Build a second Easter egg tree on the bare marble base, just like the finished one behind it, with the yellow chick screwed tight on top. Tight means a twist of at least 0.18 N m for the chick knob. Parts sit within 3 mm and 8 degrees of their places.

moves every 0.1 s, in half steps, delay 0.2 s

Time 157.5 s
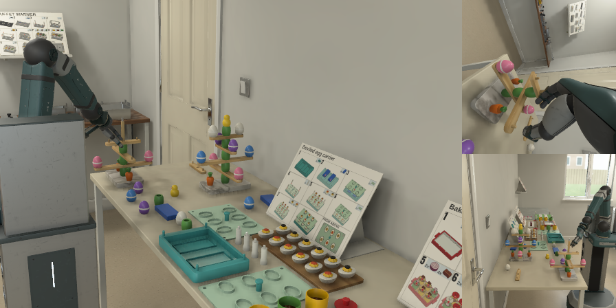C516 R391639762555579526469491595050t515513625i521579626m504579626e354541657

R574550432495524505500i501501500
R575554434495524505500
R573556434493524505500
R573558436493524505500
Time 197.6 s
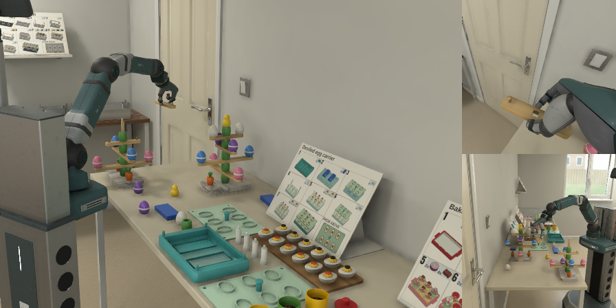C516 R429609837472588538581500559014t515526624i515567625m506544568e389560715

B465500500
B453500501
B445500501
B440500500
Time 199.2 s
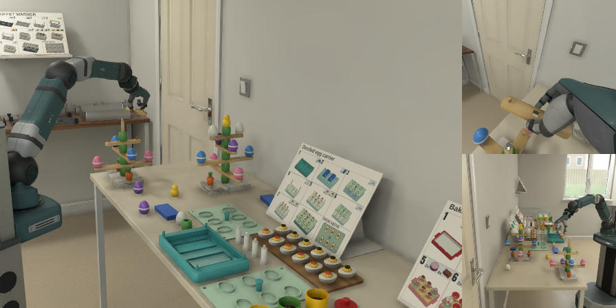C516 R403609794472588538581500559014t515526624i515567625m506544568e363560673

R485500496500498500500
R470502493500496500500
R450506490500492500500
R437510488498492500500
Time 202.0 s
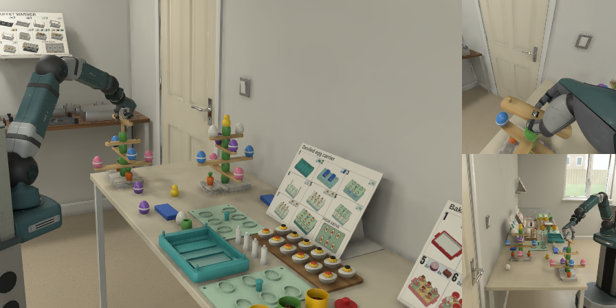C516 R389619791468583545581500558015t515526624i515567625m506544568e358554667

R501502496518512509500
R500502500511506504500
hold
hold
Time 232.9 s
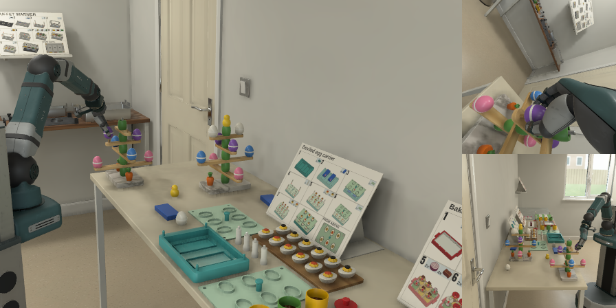C516 R373633785540591514467500594032t515522624i522569626m505569625e351555669

R500518498
R500518500
R500512500
hold
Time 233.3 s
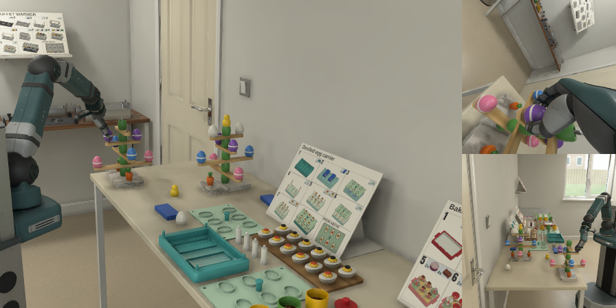C516 R373637784540591514467500594032t515522624i522569626m505569625e351555670

hold
hold
R500500500t501508499i499494499m500498500
Rt501500500i500499500m500499500
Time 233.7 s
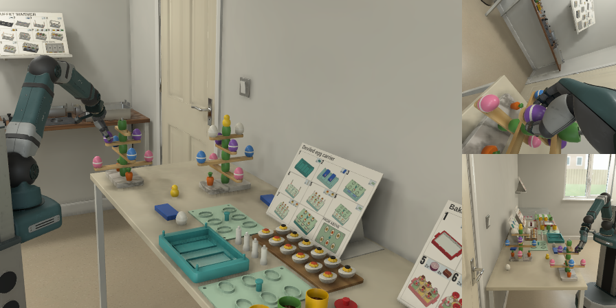C516 R373638784540591514467500594032t515522624i522569626m505569625e351555670

R500498500t500498500i500502500m500502500
Rt500496500i500504500m500505500
Rt500492499i500511499m500510499
R500498500t500493500i500509499m500508500
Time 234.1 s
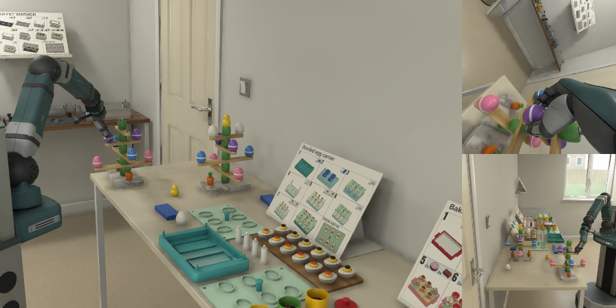C516 R373638784540591514467500594035t515520625i521571626m504570626e351555670

R498486498t500498500i500505499
R493472497500498500500m500501500
R491464497i500499500
R493466497
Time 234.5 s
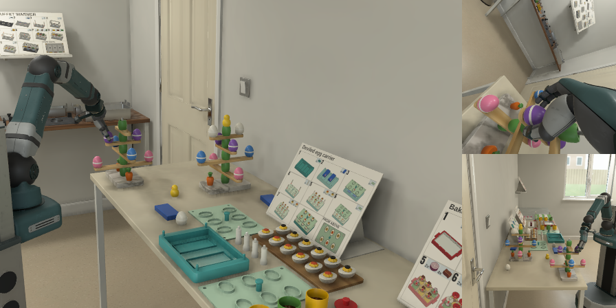C516 R373637784540591514467500594051t515513624i521580625m504579625e351555670

R498480498
hold
R500498500
hold
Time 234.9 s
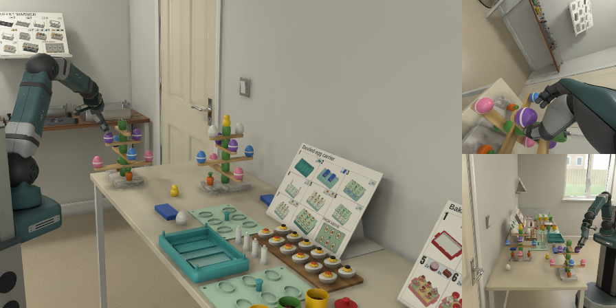C516 R372631784540591514466500594049t515515624i521579625m504579625e350553668

hold
R500500500t500497500i499504501m500495498
Rt500489501i497512501m500482489
Rt500480500i495518500m501470471
Rt500478498i495518498m502472458
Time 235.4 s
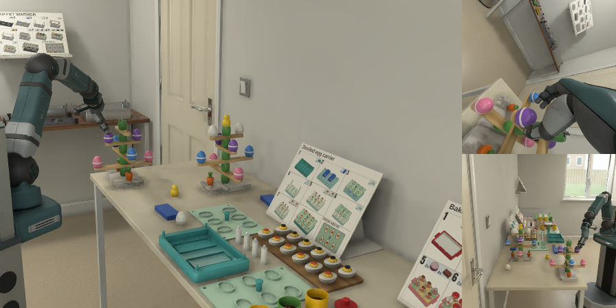C516 R372630784540591514466500594050t515513625i521582626m504575624e350553668

Rt501484497i497514497m502486465
Rt500491498m501495480
Rm500499492
hold
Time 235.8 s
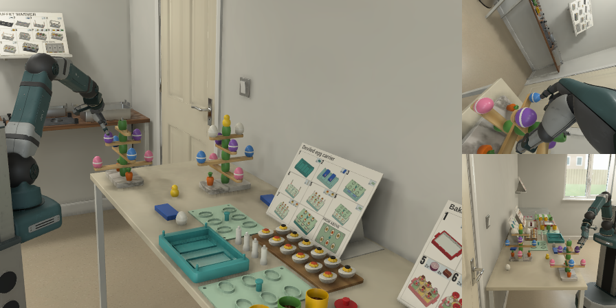C516 R372630784540591514466500594068t515490623i516603624m506545580e350553668

hold
R506488499503508506500t500509502i499493502
R514476498506518513500t500518502i499481502
R520468497507524519500
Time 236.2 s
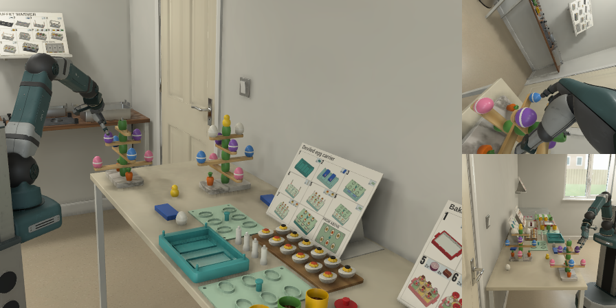C516 R372630784539591514467500594071t515488623i516605624m506544575e350553668

R522466497507528521500t500511500i500488500
R522466499510528523500t500510500i500490500
R524466496510528523500t500512500i500489500
R526466496508528523500t500511500i500488500
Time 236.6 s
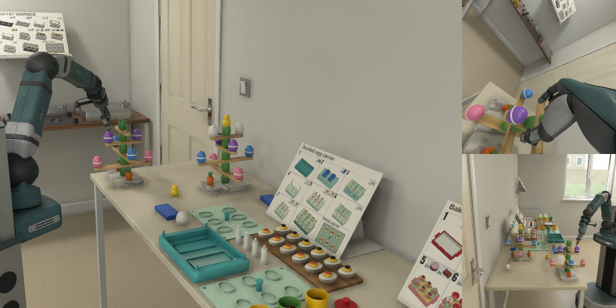C516 R375624783529595513485491599043t515506625i515585625m506544575e351552665

R524468496508528523500t500510500i500488500
R524470496510528523500t500509500i500494500
R523474494510528523500t500509500i500494500
R523482494508528523500t501501499i501495499
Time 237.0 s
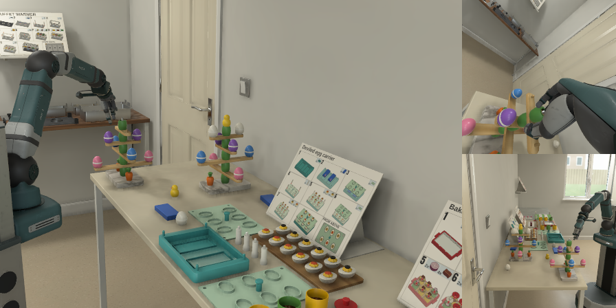C516 R380617783515598514509484598023t515519625i515571626m506544575e352551663

R523488494508528523500t501505498i501490498m500500498
R525494492508528523500t500502499i500497499m500500499
R525496490508528523500t500507499i500495499m500500498
R525500490508528523500t501510498i501493498m500500497
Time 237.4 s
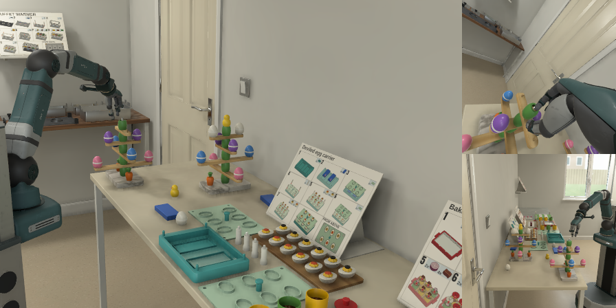C516 R384613782501598519532482593012t515525624i516563624m506544573e354550661

R525502490508528523500t501511498i502491498
R526504488508528523500t500497501i500504501m500500502
R526506486508528523500i498510502m500500502
R526508486506528523500t499493502m500500502
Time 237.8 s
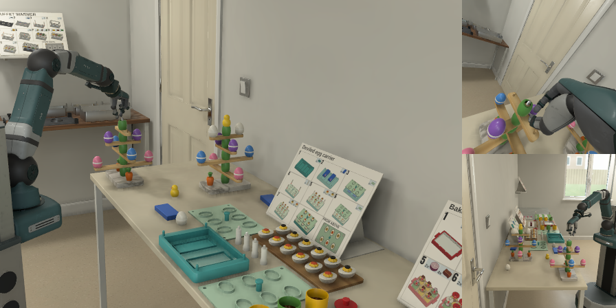C516 R388613780489596525554484583000t516535622i517556623m506544571e355549659

R528508485506528523500i499504501m500500502
R528506485506528523500
R526506486507528521500m500500501
R524506486507524519500
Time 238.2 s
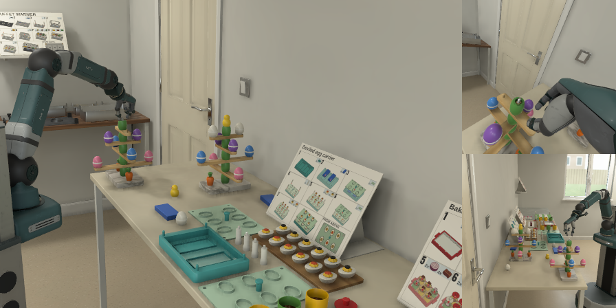C516 R393614777478592533572492569012t515528624i515566625m506543574e356549657

R520504489504520515500
R513502494502512510500
R506502497
hold
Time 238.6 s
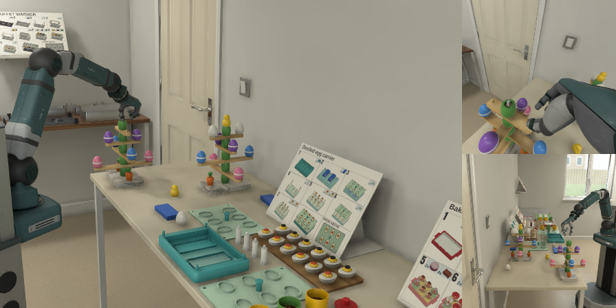C516 R397615775472587541583500556012t515528624i515566625m506543574e357548656

hold
R498516502
R497534507
R495544509500498500500
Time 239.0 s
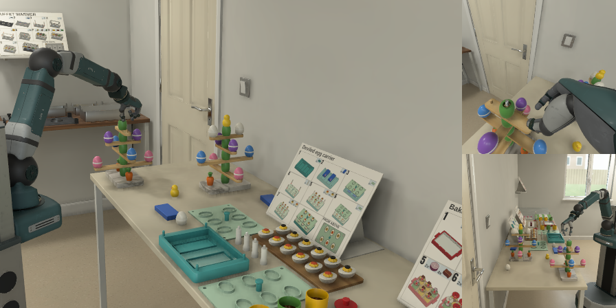C516 R398616775472587542583500555012t515528624i515566625m506543574e357548656

R495542509t500505500i500495500
R495536507
R495530505i500495500
R496516503t500504500i501495500
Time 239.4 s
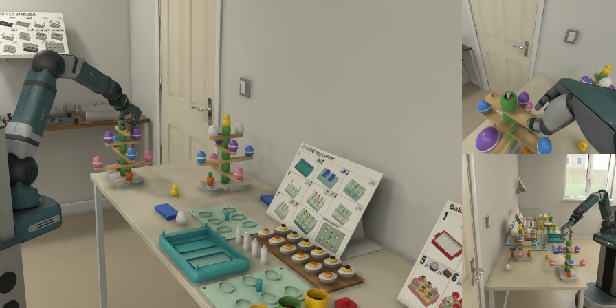C516 R397624777472587541583500556008t515530624i515564625m506543574e358550659

Ri501495500
Rt500504500i501495500
R500500500t499504500i500495500
Rt499504500i500495500
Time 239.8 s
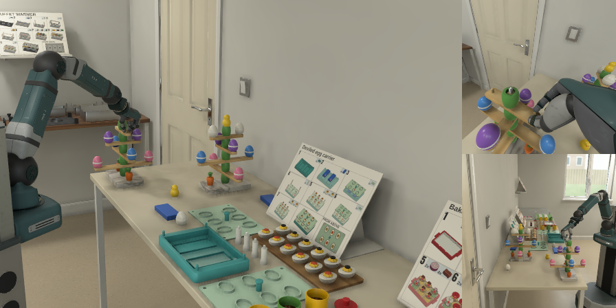C516 R396627777472587541583500556001t515534624i516558626m506543574e358551661

Rt500501500
Rt501504499i501494498m500500499
Rt502510497i502490496m500500497
Rt502514495i502488495
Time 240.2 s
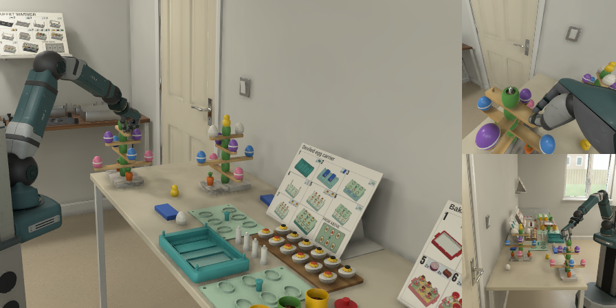C516 R396628777472587541583500556000t515536625i516555626m506543574e358551661

Rm500500497
Rt501514495i502487495m500500497
Rm500500497
Rm500500497
R504500501
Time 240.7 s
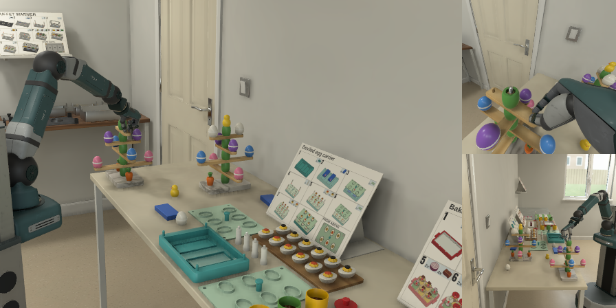C516 R396628777472587541583500556000t515537624i516554626m506544570e358551661

R507500503m500500497
hold
R502500500m500500497
hold
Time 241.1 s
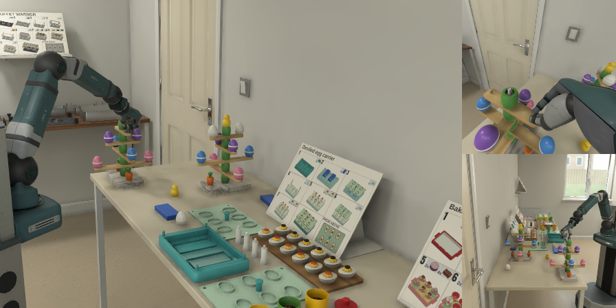C516 R397628778472587541583500556000t515538624i516554626m506544566e359551661

hold
Rt502513496m500501498
Rt502510497i502490496m500501499
Rt501503499i501497499
R502498500t500499500i500501500m500499501
Rt500497500i499503500
Rt500495500i499505500
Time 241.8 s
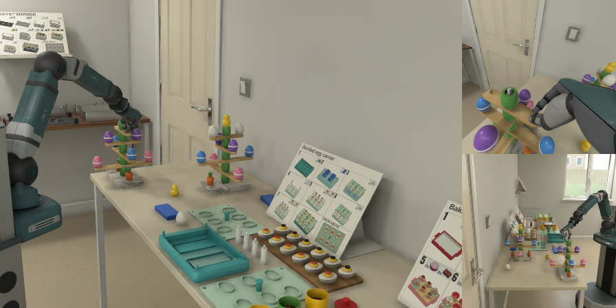C516 R397628778472587541583500556000t515537624i517555626m507545563e359551661

Rt500489499i499513499m500498503
R500496498t500493500i499510500m500500507
R501484496
R505470493t501495500i500505500m500500504
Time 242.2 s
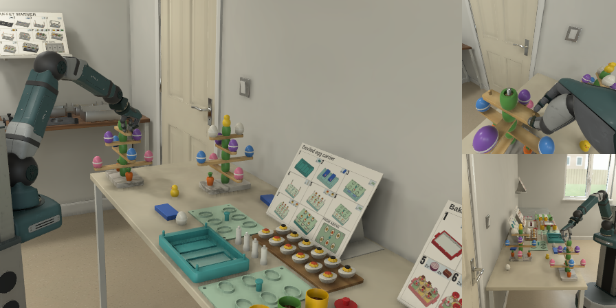C516 R397627778472587541583500556008t515529624i516563625m507543566e359551661

R510458488500502500500t501488500i500512500m500500502
R514458486498502498500t500489500m500500502
R525482480495500495500i500507500m500501503
R539514476491496491500
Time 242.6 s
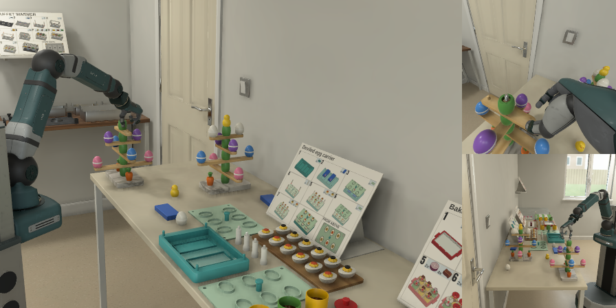C516 R399621776472587541583500555023t515520624i515574626m507543572e358550659

R552544470488494490500
R561560466486494486500
R565568463484492486500
R567572463484492486500
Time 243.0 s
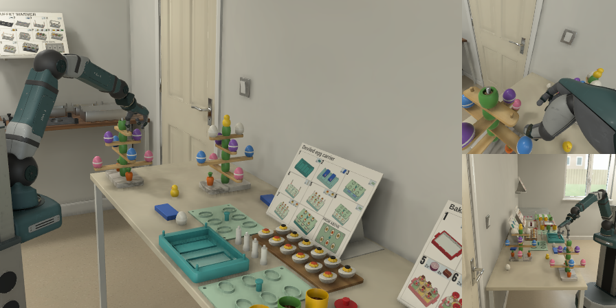C516 R408625770477591534582499558030t515515624i515578625m507544574e360550658

R567572463484490486500
R567572463484490486500
R567572463486490486500
R567572463486490488500
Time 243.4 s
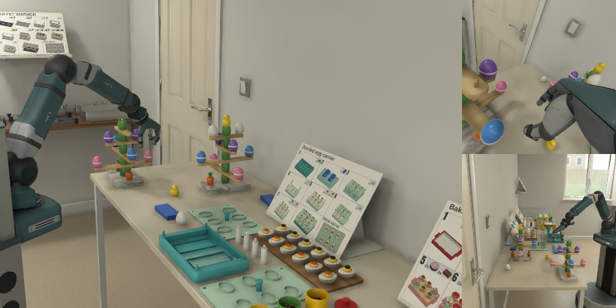C516 R422641762485596522577498564030t515515624i515578625m507544574e367553661

R567570461484490488500
R567570463486490488500
R565568463486488488500
R559564466486490490500
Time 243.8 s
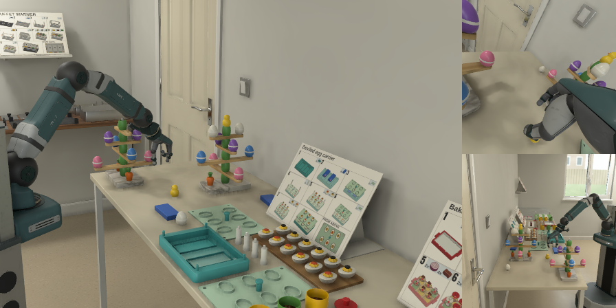C516 R436656754493599510572499570030t515515624i515578625m507544574e375559665

R546550472491492491500
R531534481495494493500
R517516489
hold
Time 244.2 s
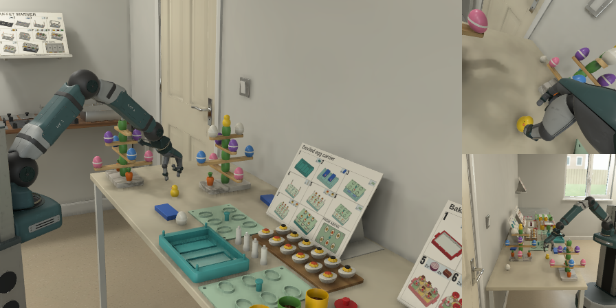C516 R447669748499600501567500574030t515515624i515578625m507544574e383566668

hold
hold
R502516500
R502532498
R500540498
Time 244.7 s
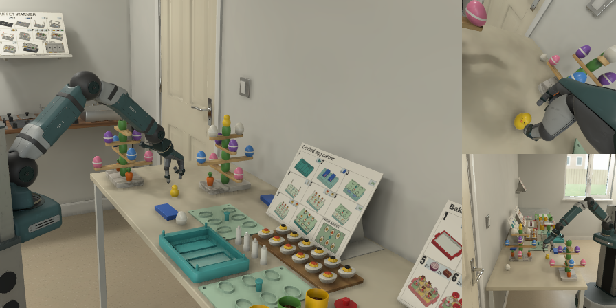C516 R448670747500600500566500575030t515515624i515578625m507544574e384567669

R498540498t500506500i500495500
R500536500
R500530500i500495500
R500516500t500504500i500495500
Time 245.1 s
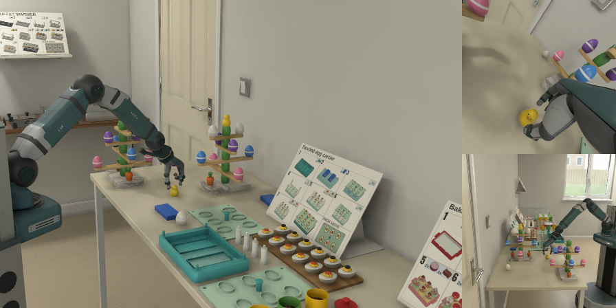C516 R448677747500600500566500575029t515516624i515577625m507544574e386570671

Rt500504500i500495500
Ri500495500
Rt500504500i500495500
Rt500504500i500495500
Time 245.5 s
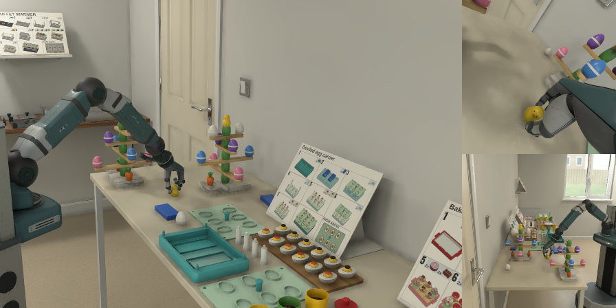C516 R448681747500600500566500575019t515523624i515570625m507544574e387572672

Rt500501500i500498500
Rt501504499i501494498m500500499
Rt501508498i501491497m500500497
R500498498t501509498
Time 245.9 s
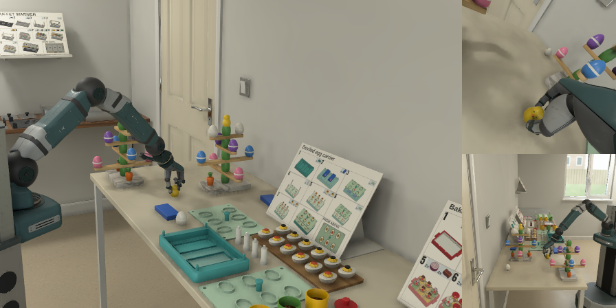C516 R448681747500600500566500575016t515524625i515568626m507544574e387572672

R500482500t500510498i501491498m500500497
R498460500m500500497
R481438497500498500500m500500497
R460426492498496500500m500500497
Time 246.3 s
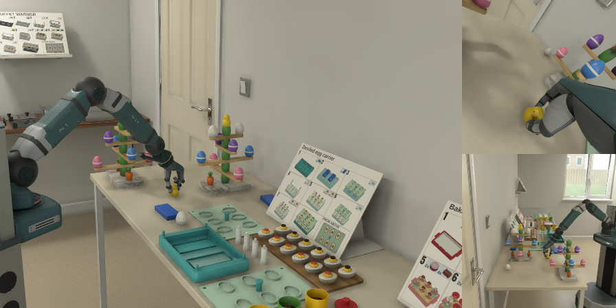C516 R448680746500600500566500575015t515525624i515566625m507544571e387571671

R438422490498492500500
R423424488500490500500m500500497
R417428485500490500500
R415428485498490502500m500500497
